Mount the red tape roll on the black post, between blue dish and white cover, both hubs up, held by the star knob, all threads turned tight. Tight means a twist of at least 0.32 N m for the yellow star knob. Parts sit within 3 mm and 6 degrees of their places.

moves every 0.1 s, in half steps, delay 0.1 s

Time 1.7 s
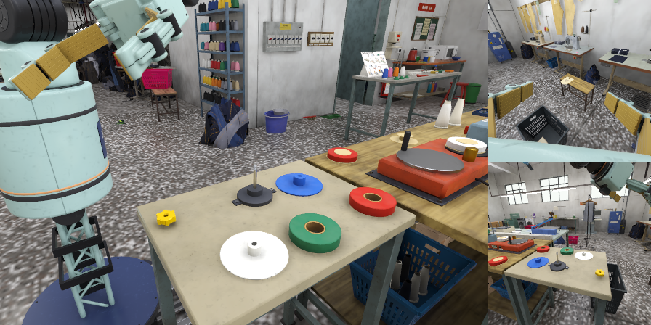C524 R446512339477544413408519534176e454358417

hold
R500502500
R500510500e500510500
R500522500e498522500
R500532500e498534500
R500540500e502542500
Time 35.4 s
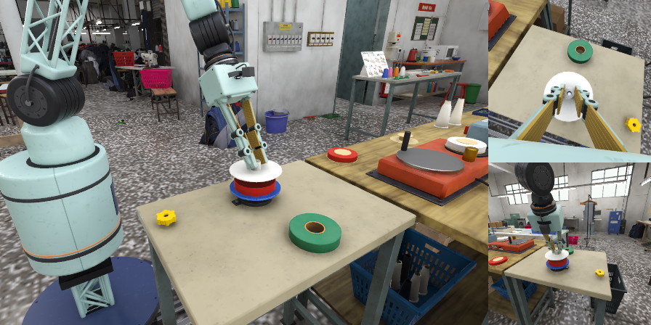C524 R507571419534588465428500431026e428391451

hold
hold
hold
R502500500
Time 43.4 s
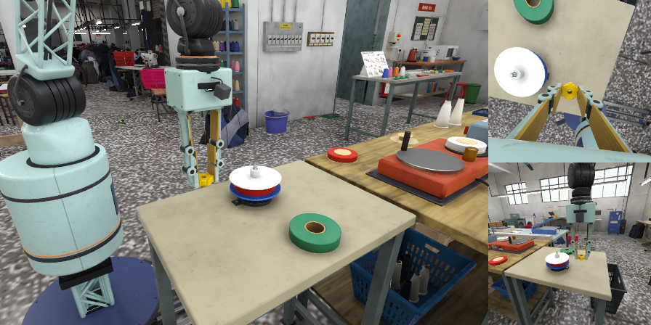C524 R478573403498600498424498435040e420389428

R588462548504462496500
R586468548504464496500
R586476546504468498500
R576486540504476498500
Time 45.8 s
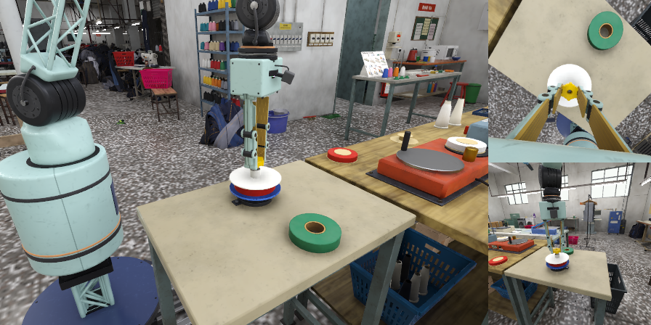C524 R507570419500600499454499411040e435395436

hold
hold
hold
hold
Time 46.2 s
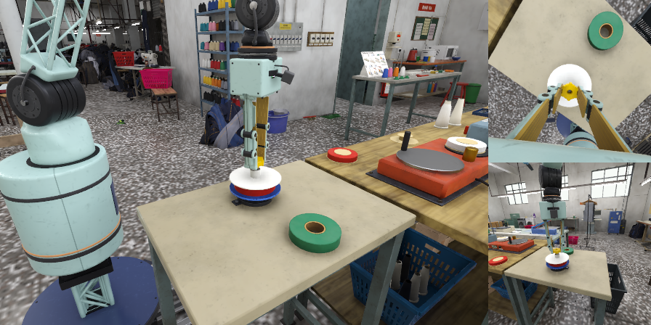C524 R507570419500600499454499411040e435395436

hold
R500500500502516498505
R500500500502536498500
R500500500502558498500
R500500500502574498500
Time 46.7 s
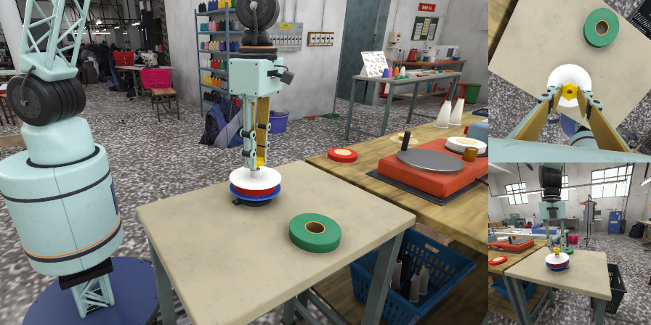C524 R507570419500600500443499418041e435395436

R500500500502582498500
R500500502502584498500
R500500502502582496500
R500500502502582496500
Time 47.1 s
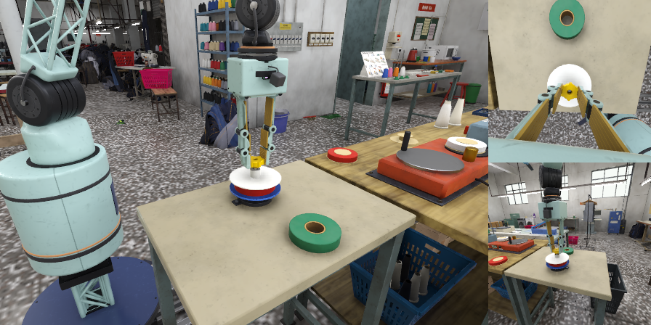C524 R507570419499600500407499463041e435395436

R500500502502582496500
R502500502502582498500
R502500502502584498500
R502500502500584498500
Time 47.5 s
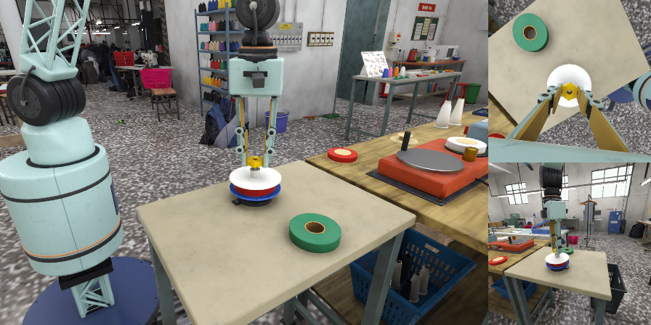C524 R507570419500600500403499522041e435395436

R502500500500584498500
R502500500500582498500
R502500500500582498500
R502500500500584498500
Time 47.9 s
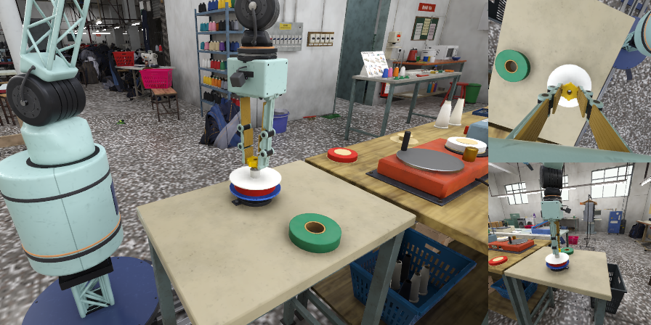C524 R507570419500600500434499575041e435395436

R502500500500584498500
R502500500500582498500
R504500500500582498500
R504500500500582498500
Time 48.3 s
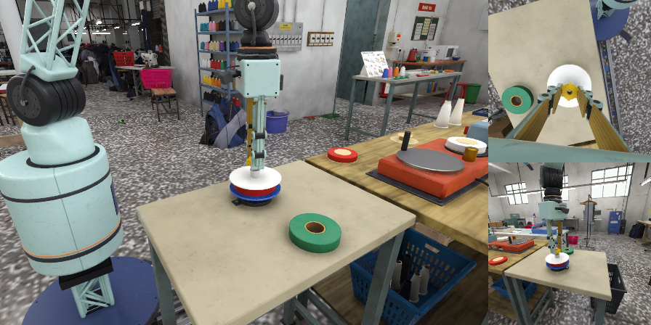C524 R507570419500600501490499599041e434395436

R504500500500584500500
R502500500500584500500
R502500498500582500500
R502500498500582500500
